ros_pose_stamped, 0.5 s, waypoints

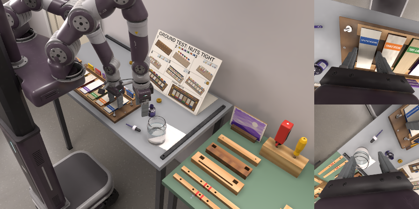R 242 -409 1003, 0 0 -100, 43 90 0, 66. L 278 -178 862, 1 0 -100, -1 100 0, 55. Base. Camera -353 -1056 1828, 54 50 -68, 70 -72 2
right_pose: {position: {x: 0.2419, y: -0.4088, z: 1.0027}, orientation: {x: -0.218, y: -0.976, z: -0.001, w: 0.001}}
right_gripper: {position: 0.0659}
left_pose: {position: {x: 0.2783, y: -0.1776, z: 0.8623}, orientation: {x: -0.004, y: 1.000, z: -0.001, w: 0.006}}
left_gripper: {position: 0.0550}
base: {forward: 0.0000, left: 0.0000, turn_left: 0.000}

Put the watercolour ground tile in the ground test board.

right_pose: {position: {x: 0.2420, y: -0.4086, z: 1.0028}, orientation: {x: -0.218, y: -0.976, z: -0.001, w: 0.001}}
left_pose: {position: {x: 0.2785, y: -0.1181, z: 0.8810}, orientation: {x: 0.001, y: 1.000, z: 0.001, w: 0.022}}
left_gripper: {position: 0.0580}
